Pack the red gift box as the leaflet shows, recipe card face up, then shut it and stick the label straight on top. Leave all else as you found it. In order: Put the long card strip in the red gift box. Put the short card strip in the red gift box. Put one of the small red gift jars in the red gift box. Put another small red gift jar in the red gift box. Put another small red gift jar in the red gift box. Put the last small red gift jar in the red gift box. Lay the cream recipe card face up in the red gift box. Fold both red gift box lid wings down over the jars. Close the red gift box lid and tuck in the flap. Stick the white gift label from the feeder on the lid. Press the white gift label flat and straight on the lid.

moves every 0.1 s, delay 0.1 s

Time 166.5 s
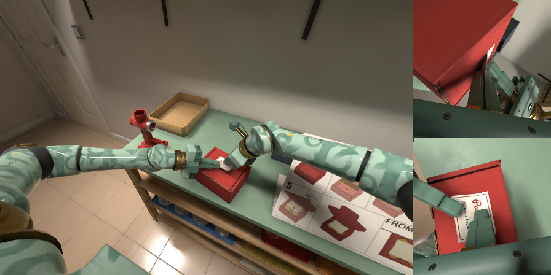C543 R518623346461587531563500578000e581554273 L510621343592536517529411535000e398574308 E525543

hold
hold
hold
R501503500 L501497500500500499512
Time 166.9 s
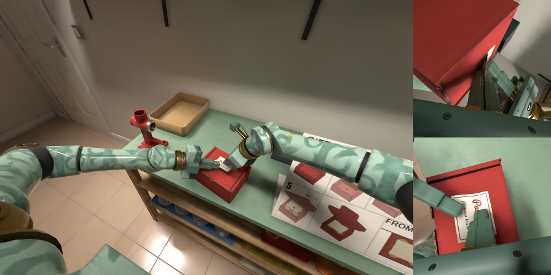C543 R518623346461587531563501578000e581555274 L510621343592536517529411535000e398574308 E525543

R501504500
L501497500
L500497501
L499498499
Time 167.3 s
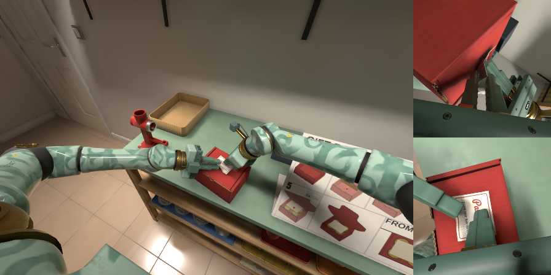C543 R518623346461586531563500578000e581555274 L510620343592536517528411535012e398574308 E525543

L497499496
L494499493
L492498491
L491497490
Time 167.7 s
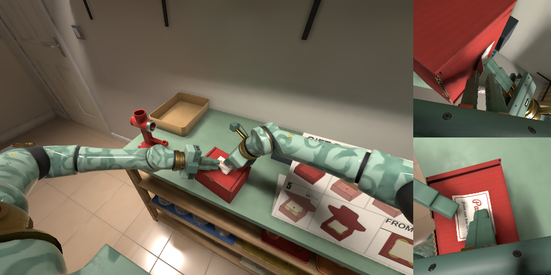C543 R518623346461587531563500578000e581555274 L509619342592536517528411535012e397573307 E525543

L489495490
R501499500 L482489488
R499495499 L476485487
R494494495500500500500 L477485489
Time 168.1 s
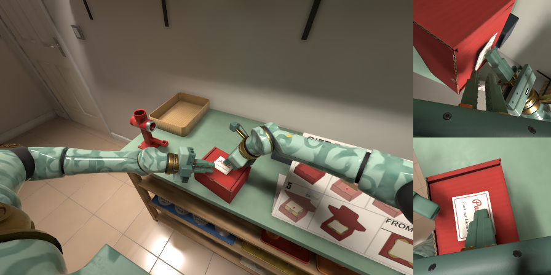C543 R518623346461587531563500578000e581555273 L503617337592536517528411535012e391570303 E525543

R488497490 L483488491
R490504492 L492493495
R496508497 L498498498
hold
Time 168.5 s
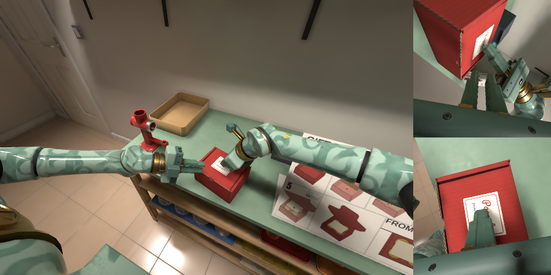C543 R515622344461587531563500578000e581554274 L496612334592536517528411535012e384565298 E525543

hold
R500499500
R499495498
R494494492
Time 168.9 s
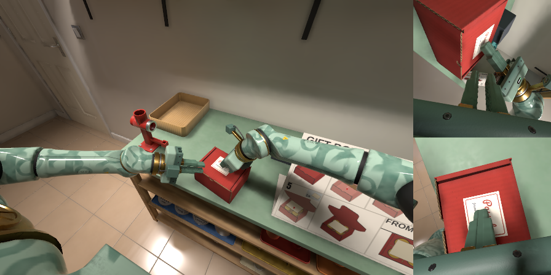C543 R515623344461587531563500578000e581554274 L496612333592536517528411535012e384565298 E525543

R490497486
R492503489
R496507496
R499506499
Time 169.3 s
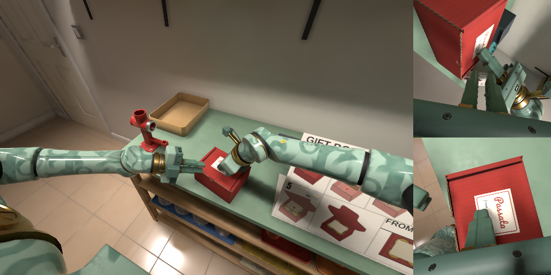C543 R512623340461587531563500578000e582553274 L496612333592536517528411535012e384565298 E525543

hold
hold
R500498499 L498496501500500500528
R499494501 L495492502
R492494510 L491487502
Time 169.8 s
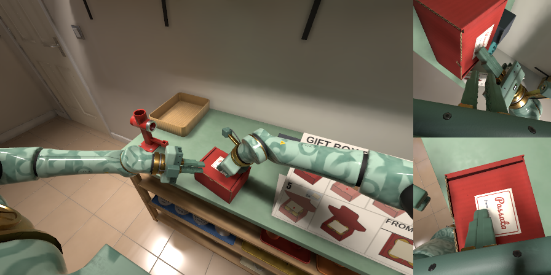C543 R512623340461587531563500578000e582553273 L496612334592536517528411535017e384565298 E525543

R486497518 L489483503
R489504514 L488482504
R496508505 L489482504
R500506500 L492485503
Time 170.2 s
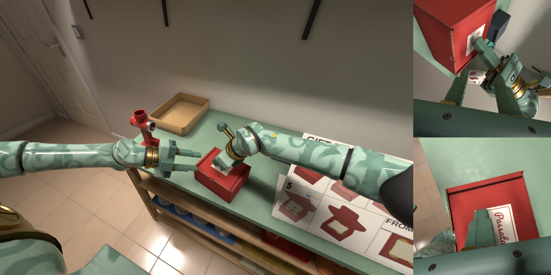C543 R508623345461587531563500578000e575554275 L492605335592536517528411535040e381559296 E525543

L494489502
R501499499
R502495501
R508494509 L500499500
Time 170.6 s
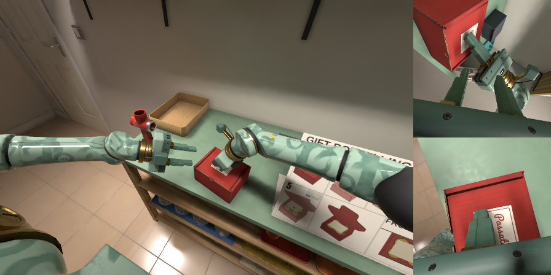C543 R508623345461587531563500578000e575555276 L489601336592536516528411535040e379555295 E525543

R513497515
R510503512
R504507505
hold
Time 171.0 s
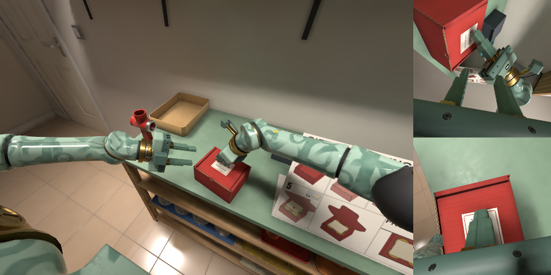C543 R511622349461587531563500578000e574555276 L489601336592536517528411535040e379555295 E525543

hold
R500499499
R503496497
R518495486
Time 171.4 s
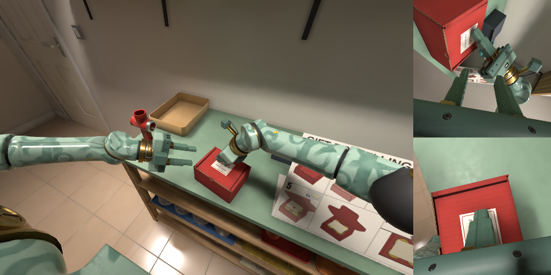C543 R512623350461587531563500578000e573556276 L489601336592536516528411535040e379555295 E525543

R531497475
R525502480
R510507492
R500506498
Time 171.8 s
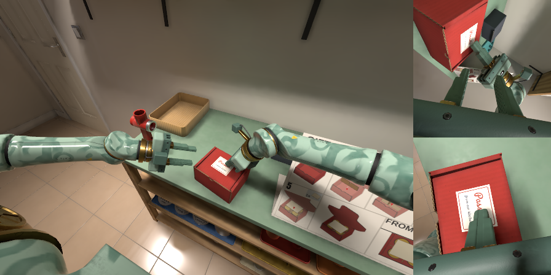C543 R520622343461586532563500578000e585554272 L489601336592536516528411535040e379555295 E525543

hold
R499499499
R498495498
R492495491
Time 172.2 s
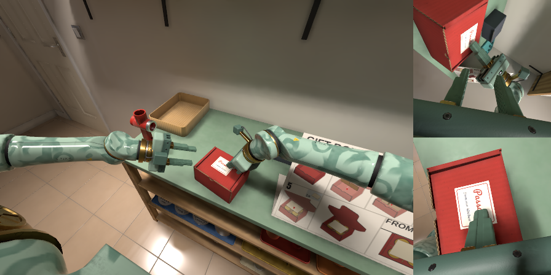C543 R521623343461587531563500578000e586554272 L489601336592536516528411535040e379555295 E525543

R487497484e502492500
R490503486
R496507494
R500507499
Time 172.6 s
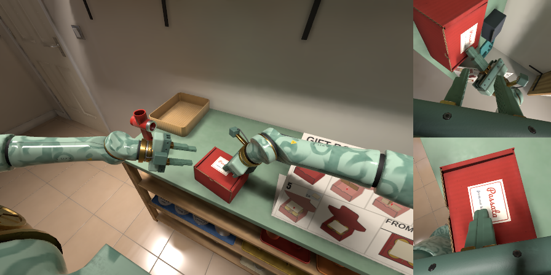C543 R517623338461587531563500578000e586552272 L489601336592536517528411535040e379555295 E525543

R500503500
hold
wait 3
L500500501
hold
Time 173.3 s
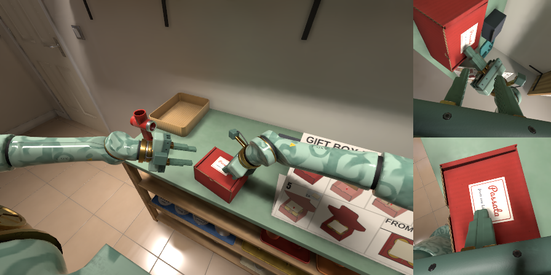C543 R517624338461586531563500578000e586553272 L489601336592536517528411535040e379555295 E525543

hold
hold
R500496500500500500540
R501488500
R503476497
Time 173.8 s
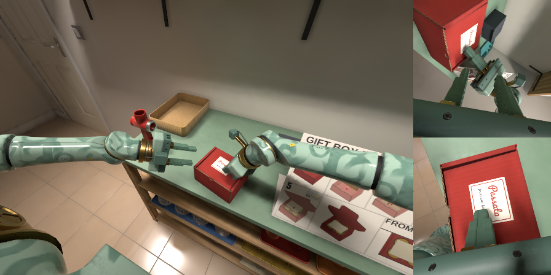C543 R517623338461587531563500578003e586552272 L489601337592536516528411535040e379555295 E525543

R506468492
R510463486
R513463482
R515463480
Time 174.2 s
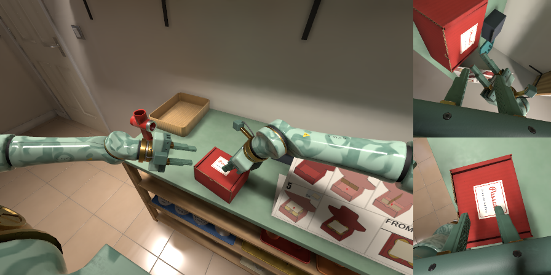C543 R519612335461586532563500578040e592544270 L489601337592536516528411535040e379555295 E525543

R515464480
R512470484
R508478488499499500500
R504489493
